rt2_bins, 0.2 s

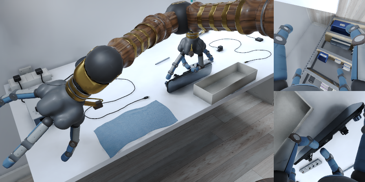R 691 67 73, 0 0 -100, 100 2 0, 13, tips 0 -16 163, 144 0 159, 0 16 163, -142 0 160. L 451 835 281, 41 65 -64, -47 -46 -76, 195, tips 0 110 179, 110 0 179, 0 -110 179, -110 0 179. Camera -112 824 712, 72 -39 -57, -53 -85 -8

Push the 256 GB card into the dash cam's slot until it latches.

0 127 128 132 128 128 128 240 128 128 128 128 128 128 128 127 128 127 128 127 128 128 128 128 128 128 0 128 128 128 128 128 128 128 128 128 128 128 128
